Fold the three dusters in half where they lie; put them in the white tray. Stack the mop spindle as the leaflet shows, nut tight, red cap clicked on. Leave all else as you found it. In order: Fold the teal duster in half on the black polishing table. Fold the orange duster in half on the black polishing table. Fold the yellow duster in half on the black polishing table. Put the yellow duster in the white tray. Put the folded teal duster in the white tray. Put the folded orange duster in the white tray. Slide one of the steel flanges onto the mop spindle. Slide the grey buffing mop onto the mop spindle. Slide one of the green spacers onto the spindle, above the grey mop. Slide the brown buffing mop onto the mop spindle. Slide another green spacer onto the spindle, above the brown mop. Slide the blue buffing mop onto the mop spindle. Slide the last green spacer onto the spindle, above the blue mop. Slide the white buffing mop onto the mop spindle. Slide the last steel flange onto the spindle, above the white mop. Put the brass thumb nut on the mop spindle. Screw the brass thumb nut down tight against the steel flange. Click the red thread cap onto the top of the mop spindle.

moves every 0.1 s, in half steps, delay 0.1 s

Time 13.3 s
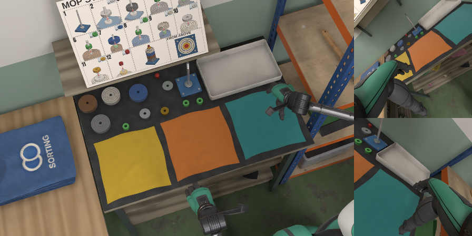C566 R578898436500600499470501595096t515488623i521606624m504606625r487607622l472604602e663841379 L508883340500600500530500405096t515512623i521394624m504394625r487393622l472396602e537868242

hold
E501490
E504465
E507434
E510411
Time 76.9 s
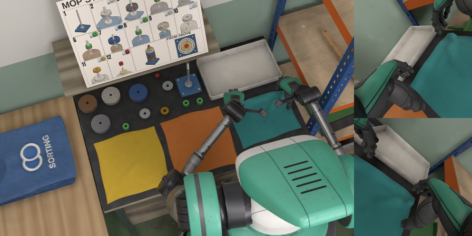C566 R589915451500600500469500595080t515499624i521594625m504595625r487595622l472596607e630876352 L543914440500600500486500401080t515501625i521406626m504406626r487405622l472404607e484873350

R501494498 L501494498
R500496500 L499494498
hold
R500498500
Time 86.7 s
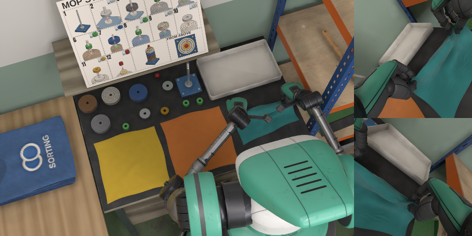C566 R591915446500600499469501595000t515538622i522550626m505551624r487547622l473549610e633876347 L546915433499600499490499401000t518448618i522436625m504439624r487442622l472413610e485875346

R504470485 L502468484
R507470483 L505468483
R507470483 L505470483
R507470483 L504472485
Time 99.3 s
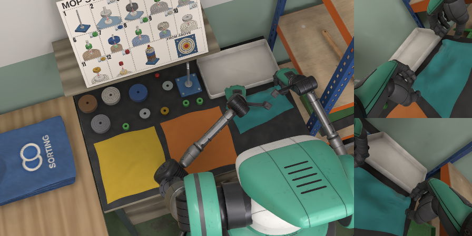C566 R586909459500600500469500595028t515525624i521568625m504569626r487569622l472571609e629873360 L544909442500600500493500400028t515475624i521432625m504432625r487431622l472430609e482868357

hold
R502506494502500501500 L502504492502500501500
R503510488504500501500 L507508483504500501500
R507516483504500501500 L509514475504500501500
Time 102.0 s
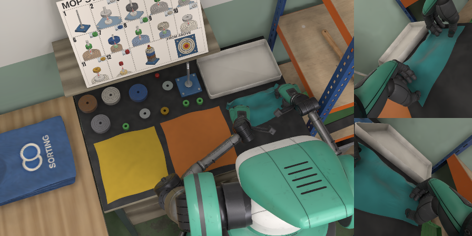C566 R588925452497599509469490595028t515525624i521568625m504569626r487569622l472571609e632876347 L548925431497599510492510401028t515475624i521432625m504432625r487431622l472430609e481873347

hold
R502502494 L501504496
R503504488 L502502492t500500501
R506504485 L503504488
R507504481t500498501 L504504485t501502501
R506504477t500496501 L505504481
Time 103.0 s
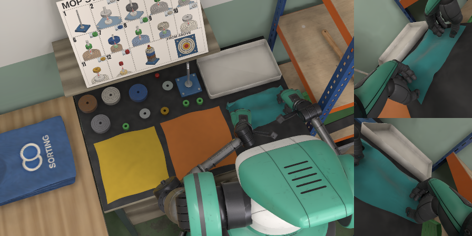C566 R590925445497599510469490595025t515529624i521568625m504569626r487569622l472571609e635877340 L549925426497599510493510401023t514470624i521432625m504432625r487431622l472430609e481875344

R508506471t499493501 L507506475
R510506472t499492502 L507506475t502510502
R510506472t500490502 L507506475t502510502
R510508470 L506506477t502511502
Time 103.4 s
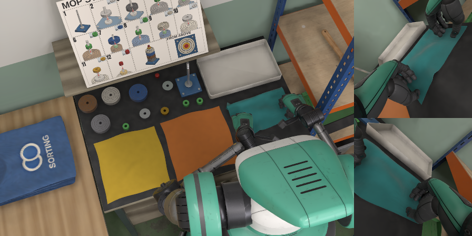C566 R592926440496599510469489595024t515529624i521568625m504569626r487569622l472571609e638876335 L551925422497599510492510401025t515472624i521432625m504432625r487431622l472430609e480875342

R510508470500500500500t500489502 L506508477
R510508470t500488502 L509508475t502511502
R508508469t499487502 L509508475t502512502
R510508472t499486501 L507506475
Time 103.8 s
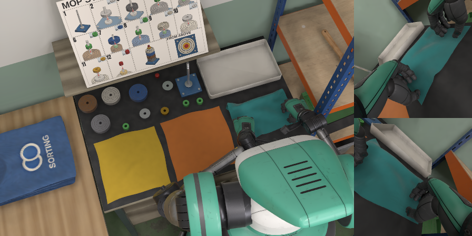C566 R594925435496599511469489595024t515530624i521568625m504569626r487569622l472571609e640876330 L552925418497599510493510401025t515472624i521432625m504432625r487431622l472430609e480876340

R509508473t499485501 L506508477t502513501
R509508473 L506508479
R507508475t500486501 L506508479
R506508477 L505506481
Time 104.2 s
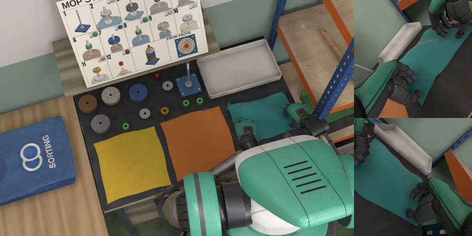C566 R595925430496599511470489595027t515526624i521568625m504569626r487569622l472571609e642875326 L553925415497599510492510401028t515475624i521432625m504432625r487431622l472430609e480877338

R507508481t500487502 L505506483t502511502
R506508487
hold
hold
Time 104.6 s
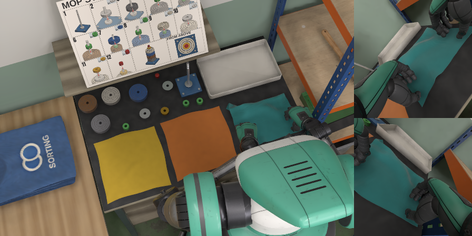C566 R596925428496599511470489595028t515525624i521568625m504569626r487569622l472571609e643874324 L554925413497599510492510401029t515476625i521432625m504432625r487431622l472430609e480877337

Lt502509501
hold
Lt502508501
R503508490t500488501 L502506492
R506508485 L504506486
R507508481 L505506481
R508508477 L506506479t502507501
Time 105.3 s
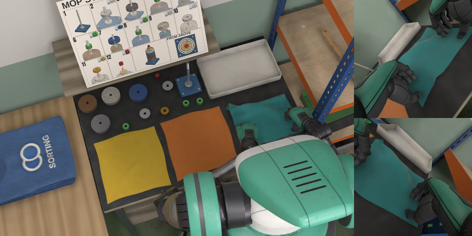C566 R596925426496599510470489595029t515525625i521568625m504569626r487569622l472571609e643874322 L554925412497599510492510401030t515476625i521432625m504432625r487431622l472430609e480877336

R509506475 L506506477
R509508473499500498500 L507506475
R509508473t499490501 L507506473t502507501
R510508472 L507506473t502506501
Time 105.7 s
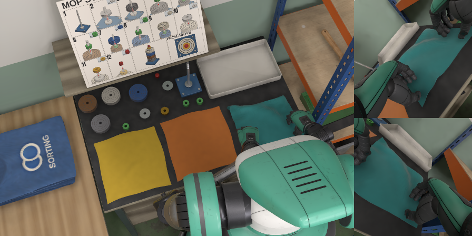C566 R597925422497599510469489595030t515524625i521568625m504569626r487569622l472571609e645872318 L555925408497599510492510401029t515476625i521432625m504432625r487431622l472430609e480878334

R510508470t499491501 L507506473
R510508470 L507506473498498499500
R510508472 L507506473
R510508472 L507506473
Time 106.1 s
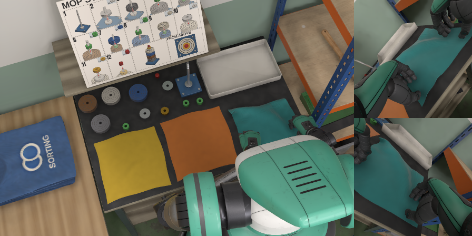C566 R599925417497599510469489595029t515525624i521568625m504569626r487569622l472571609e646870313 L556925403497599510493510401028t515475625i521432625m504432625r487431622l472430609e481878331

R509508473498500499500t500490501 L507506475
R509508473 L506506477
R509506475 L506506477t501507500
R508506479t500490501 L506506479
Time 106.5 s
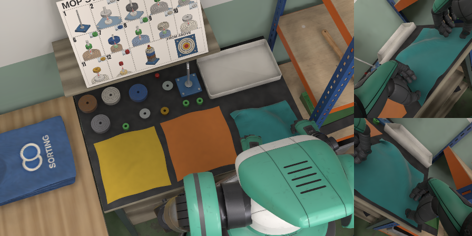C566 R601925412497599510469490595028t515525624i521568625m504569626r487569622l472571609e648868309 L558925399497599510493510401028t515474625i521432625m504432625r487431622l472430609e481879329

R506506485 L504506485499500502500
hold
hold
Lt501507502
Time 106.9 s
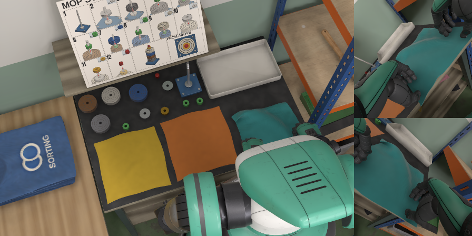C566 R601925410497599510469490595029t515524624i521568625m504569626r487569622l472571609e648867308 L558925397497599510493509401028t515475624i521432625m504432625r487431622l472430609e481879328

hold
Rt500484501i500506501m500506500r500507500l500507500 L499504496t501515501i500493500m500493500r500493500l500493500
R501504496498500499500t500477500i500512500m500512500r500512500l501511500 L499502498498500499500t501523500i500488500m500488500r500489500l500488500
R501500498496500499500t500469499i500516500m500516500r500513500l500516500 L501500498t501531498i500484500m500484500r500485500l500483500
R500498500t500465496i500517500m500517500r500515500l500516498 L500496500498500499500t501534496i500483500m500483500r500483499l501487499
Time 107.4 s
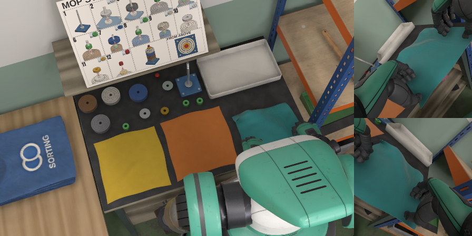C566 R601925410498600508469492595060t515506625i521580625m504581626r487580622l473583610e649868308 L558925396497600509493508401059t516494625i521420626m504420625r487420622l472416609e481879328

R499492504498500499500t500487498i500512500r500513500 L499492502498500499500t500515498r500487499l501492499
R499492504t500504500l500505498 L497492503496500499500t499496501
R498494506498500499500t500511502 L499492504t499489502l500497499
R498494506496500499500 L498494506498502499500t499491501l500498499
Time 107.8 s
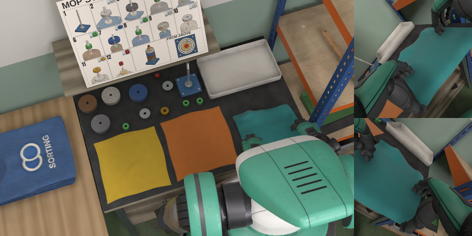C566 R601924411498600507469493595079t515497624i521592626m504592626r487592622l473592608e649868310 L558923397497600507493506400080t516503624i521408626m503408625r487407621l473408608e481879329

R498496506t500504501 L498496506499502498500
R498496508498500499500t500502500 L498496506497500497500
R498498508496500499500 L498498506l499497499
R495500509 L498500508496500499500
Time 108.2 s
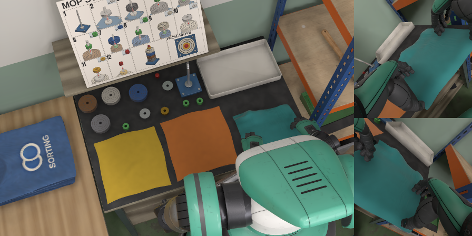C566 R601923412499600504469496595075t515501624i521592626m504592626r487592622l473592608e649869313 L558923398499600505493505400075t515499624i521408626m503408625r487407621l473409608e481879330

R495502511498500499500 L495500509
R497502512496500499500 L495500511498500499500
R497502510 L497502510497500497500
R497502510498500499500 L498502508
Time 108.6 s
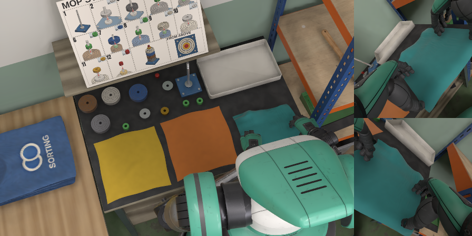C566 R600924415499600502469498595075t515501624i521592626m504592626r487592622l473592608e648870316 L557923400500600502493502400075t515499624i521408626m503408625r487407621l472406608e481878331

R498504506 L498502506
R499504504 L499504504
R498506499 L499504502
R498506499 L500506500
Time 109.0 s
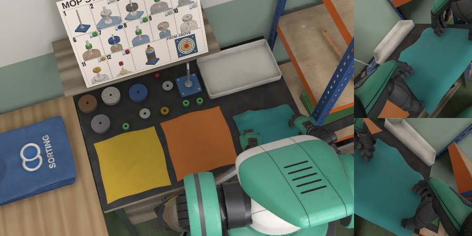C566 R600925415499600502469498595075t515501624i521592626m504592626r487592622l473592608e647871317 L557924401500600502493502400075t515499624i521408626m503408625r487407621l472406608e481878331

R500506500 L498506499
L500504500
hold
hold
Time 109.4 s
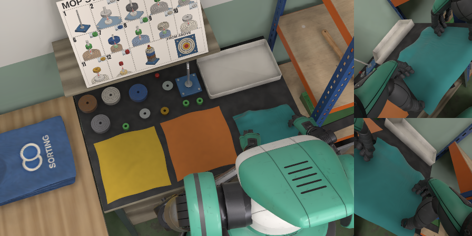C566 R600926415499600502469498595075t515501624i521592626m504592626r487592622l473592608e647871317 L557925401500600502493502400075t515499624i521408626m503408625r487407621l472406608e481878331

hold
R500502500 L501500498
R500504500 L500504500
R498506499 L500506500
R500506500 L500506500
R501506498 L500506500
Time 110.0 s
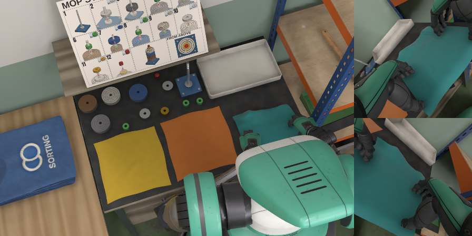C566 R600926416499600502469498595076t515501624i521592626m504592626r487592622l473592608e647871317 L557925401500600502493502400075t515499624i521408626m503408625r487407621l472406608e481878331

L500508500m501499500
Lt500500501
hold
L499506498
Rm500501500 L499506498
Rt501501501m500501499
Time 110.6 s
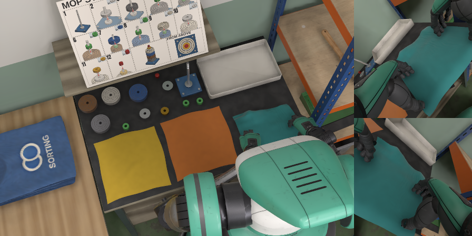C566 R600926415500600501469499595076t515501624i521592626m504592626r487592622l473592608e647871317 L557925401501600502493502400075t515498625i521408626m504408625r487407621l472406608e481879331

Lr500501500l500501500
Lt500496500i500503500m500502500r500506500l500505502
Lt500490500i500505500m500503500l500504501
Rt501500500m500499501 Lt501487500i500507500m500504500
Rt501503500i500496500m500494501r500496500l500494501 Lt501477499i500510500m500508500r500503500l500501500
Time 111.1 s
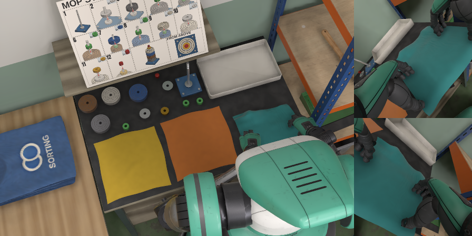C566 R600926415500600501469499595076t515502625i521592626m504593625r487592622l473592608e647871317 L557925401501600502493502400072t515497625i521412626m504408625r487413621l473413610e481879331

Rl500494501 Lt502463495i499517499m500512499r500503500l499500499
Ri500496500m500495500r500496500l500496500 Lt503460492i499518498m500514498r500505500l499501499
Rt501504500i500496500m500495500r500496500l499501499 L498506506t504461489i500518496m500515498r500509500l499505499
Ri500496500m500495500r500496500 L499502504t503476490i500518495m500517498r500513500l499510498
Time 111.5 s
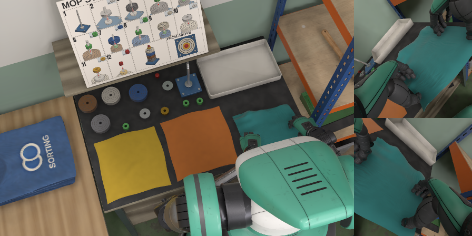C566 R600926415500600501469499595070t515502625i521588625m504587626r487588622l474583611e647871317 L557926401500600502493502400021t517462620i520430624m504422624r487417621l473418611e481879331

Ri500495500m500495500r500495500l499503498 Lt501488495i500515496m500514498r500515500l500513498
R500500500500500500500t500506500i500495500m500495500r500495500l499503498 Lt497522509i500492503m500497502r500501500l500493499
Ri500495500m500495500r500495500l499503498 Lt497519510i500495504m500497503r500501500l500494500
Rt500506500i500495500m500495500r500495500l499508498 Lt498514507i500497503m500500502r500505500l500501499
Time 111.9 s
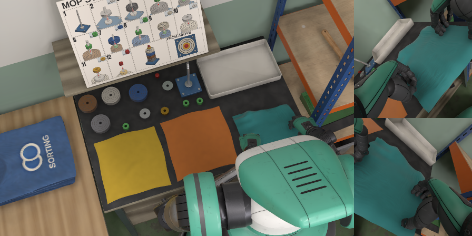C566 R600926415500600501469499595061t515505624i521581625m504582626r487582622l473582611e647871317 L557926401500600502493502400009t516460620i521437623m504433623r487428621l472423610e481879331

Rt500506500i500495500m500495500r500495500 Lt499501502i500501501r500505500l500502499
R500500500i500495500m500494500r500495500 Lt500499501i500504500m500504500r500505500l500504500
Rt500506500i500495500m500494500r500495500 Lt500498500m500504500r500505500l500505500
Rt500506500i500495500m500494500r500494500 Lt500497500i500504500m500504500
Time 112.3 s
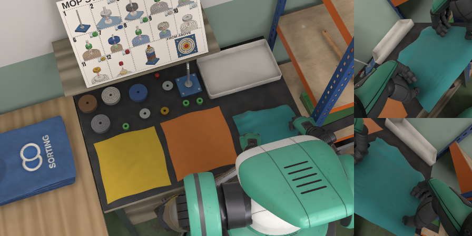C566 R600926415500600501469499595050t515510624i521575626m504576626r487576622l472590609e647871317 L557925401500600502493502400012t515465624i521440625m504436625r487434621l472426609e481879331

R500502500t500505500i500495500m500494499r500494500 L499504502i500504500m500504500r500505500l500505500
R500504500t500505500i500494500m500494500r500494500 Lt500497500i500504500m500504500r500505500l500505500
R499504502t500505500i500494500m500494500r500494500 Lt500496500i500505500m500504500r500505500l500505500
Rt500506500i500494500m500495500r500494500 Li500505500m500504500r500505500l500505500
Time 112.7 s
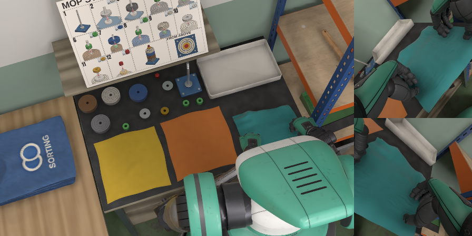C566 R600926415500600501469499595040t515513624i521568626m504569626r487568622l472590609e647871317 L557925401500600502493502400006t515464625i521444625m504441625r487441622l472433609e481879331

Ri500494500m500494500r500494500 Lt500495500i500505500m500504500r500505500l500505500
Ri500494500m500494500r500494500 Lt500500499i500505499m500504500r500505500l500505500
Rt501502500i500494500m500494500r500494500 Lt500500499i500505499m500504500r500505500l500505500
Ri500494500m500493499r500494500 L497504503m500505500r500505500l500505500
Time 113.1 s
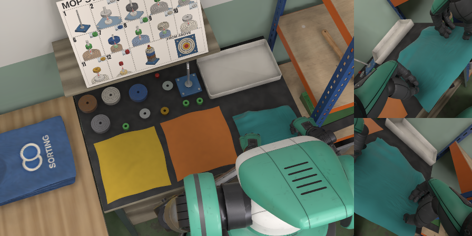C566 R599926415500600501469499595032t514515625i521561626m504563626r487560622l472590609e647871317 L557925401501600502493502400000t515464625i521451625m504446625r487447622l472440609e481879331

Ri500494500m500493499r500494499 Lm500505500r500505500l501505500
Ri500493500m500493499r500494499 Lm500505500l501505500
Ri500492499m500495500r500494500 Lt500493498i500502499m500501499l500507500
Ri500491498m500495500 Lt502478492i499510496m500504497l500506500
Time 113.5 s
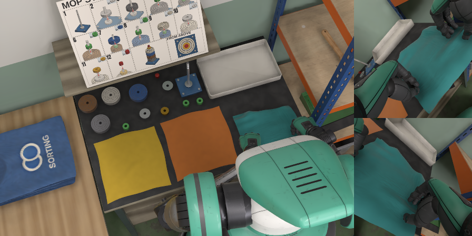C566 R599926416499600502469498595026t515514625i521555627m504555625r487553621l472590609e647871317 L557925401501600502493502400000t515465625i521453625m504451626r487453622l473446609e481879331

Ri500494498m500495500r500495500 Lt504467484i498517492m501507495
Rm500495500 L500502500t505465482i498520490m501508496
Rm500495500
Rt501520497i500494498m500496498 Lm500508496
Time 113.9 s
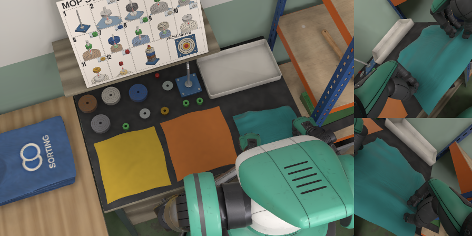C566 R599926416500600501469499595018t515515624i520545624m504550626r487547622l472590609e647871317 L557926401500600502493502400000t513457622i521453625m505452624r487453622l472451609e481879331

Rt503535491i499487493m501492495l501499500 L500502500
Rt504543485i498484491m501490494l501498501 L500504500
Rm501491496
R499504502l500498501 L500504500
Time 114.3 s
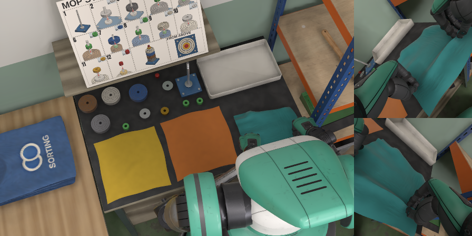C566 R600926415500600501469499595000t515530623i520542623m505545623r487547622l473589609e647871317 L557926401500600502493502400000t513457623i521453625m505452624r487453622l472451609e481879331

Rt504532486l500499500
hold
Rt504533486l500501500
L500506500
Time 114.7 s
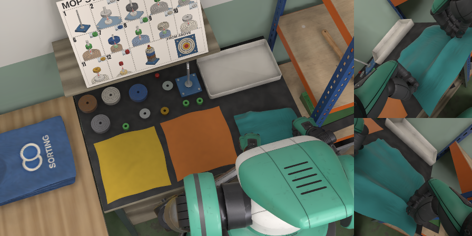C566 R600926415500600501469499595000t515531623i520543623m503543623r488546621l472585610e647871317 L557926401500600502493502400000t513457623i521453625m505452624r487453622l472451609e481879331

hold
R502504501
hold
R499504502
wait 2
R500500500t503531487m502495497r500501500 L500500500t506470484r500499500l500499500
R500496500t502519494i500499499m500506501r499509502l501503499 L500496500t504486494i500505498m499495501r499489502l496490503
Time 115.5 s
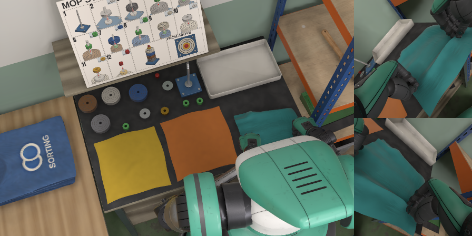C566 R600926415500600501469499595000t516532623i520544623m504543623r488547621l472588610e647871317 L557926401500600502493502400000t513457623i521453625m505452624r487453622l472451609e481879331

R501492502t500489502i501529505m498530505r498532504l501506498 L500492500t502519503i501477504m499471504r498471503l497473503
R499488502502500501500t500469502i500542503m500547503r499542501l501507498 L500488500t502539503i502460502m500459502r498459500l499463499
R500486500t500463502i500542500m501537501 L500486500t501543502i500460499m500468500r501471499l502471497
R501486498m502518498r500517497l500503499 L500486500i499476497r503486498l502484496
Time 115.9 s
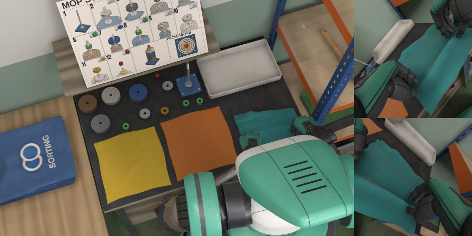C566 R599924416499600502469498595049t515514625i521578628m502580628r486583625l472593608e647871317 L557924401500600502493502400046t515482626i522423628m504419627r485418624l469419611e481879331

R500486500t500491499m501509498r501508498 L500486500i499490498m500491499r502491498l503490496
R500486500502500501500 L499486502i499496499m500494499
R500486500 L499486502502500501500
R500488500 L500486500
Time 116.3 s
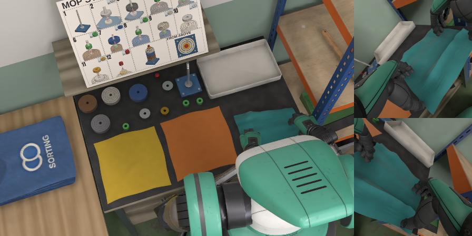C566 R600921415499600503469497595079t515499624i521594626m504594625r487594622l472596607e648870317 L557921401500600502493502400079t515500625i521406625m504406626r487406622l473408608e481878331

R499488502502500501500 L500488500
R499488502 L499488502
R499488502502500501500 L499488502502500501500
R499488504 L499488504
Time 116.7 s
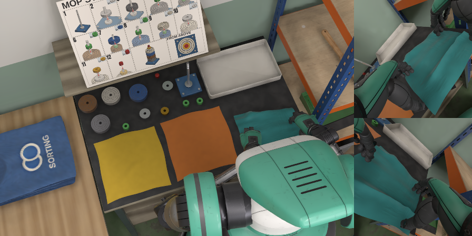C566 R599919416499600504469496595080t515499624i521594626m504594625r487595622l472596607e648870317 L557918401500600503493503400080t515501624i521406625m504406625r487405621l473408608e481878331

R498490506502500501500 L498490506502500501500
R498490508 L498490508502500499500
R497490510502500501500 L497492510
R495492509504500501500 L497492510502500501500
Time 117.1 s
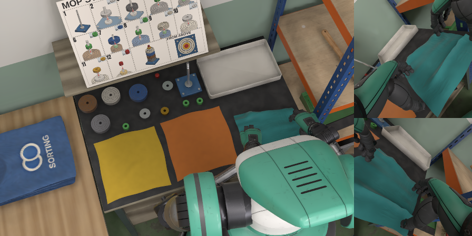C566 R599917417498600505469495595080t515499624i521594626m504594625r487595622l472596607e648870318 L556916403500600505493505400080t515501624i521406625m504406625r487405621l473408608e480878332

R495494509 L497492510502500501500
R497494510502500501500 L497492510502500499500
R497492510502500501500 L497494510504500499500
R498494508 L497496510
